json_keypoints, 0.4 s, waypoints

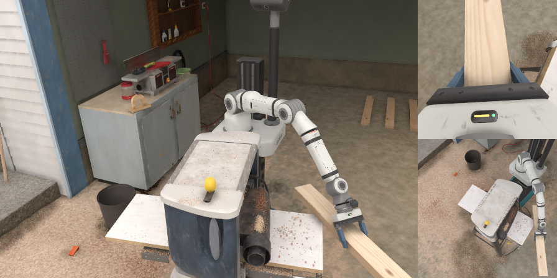R 537 673 782, 50 46 -74, 69 -72 1, 89. Camera 1772 660 1824, -80 -39 -45, -42 91 -5
{"arm": {"points": [477.2, 617.1, 870.2, 499.1, 711.9, 781.4, 574.3, 633.2, 782.6]}}

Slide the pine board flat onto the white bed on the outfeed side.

{"arm": {"points": [499.8, 515.7, 875.5, 560.1, 590.2, 788.0, 594.9, 497.6, 789.0]}}
